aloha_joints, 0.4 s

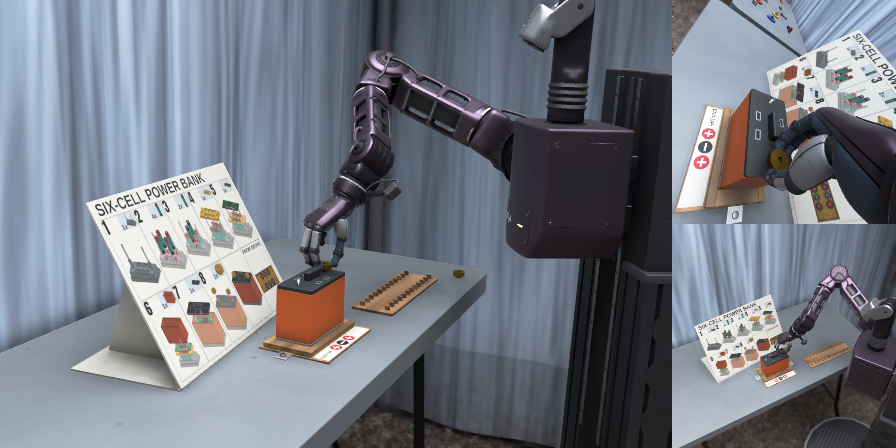R joints 120 30 -127 126 56 -47 86, 450 -19 125, 1 0 -100, 89 46 1, 22, tips 13 22 104, 20 56 106, 6 57 106, -8 34 55, -18 33 50. Torso joints 576. Base. Camera 561 1273 505, -10 -97 -23, -100 9 3
[2.101, 0.519, -2.217, 2.207, 0.979, -0.814, 1.496, 0.27, 0.013, 0.022, 0.104, 0.020, 0.056, 0.106, 0.006, 0.057, 0.106, -0.008, 0.034, 0.055, -0.018, 0.033, 0.050, 0.576, 0.000, 0.000, 0.000]

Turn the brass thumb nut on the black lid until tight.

[2.101, 0.527, -2.220, 2.202, 0.989, -0.793, 1.467, 0.06, 0.014, 0.033, 0.102, 0.019, 0.049, 0.104, 0.006, 0.051, 0.104, -0.008, 0.034, 0.054, -0.018, 0.033, 0.048, 0.576, 0.000, 0.000, 0.000]
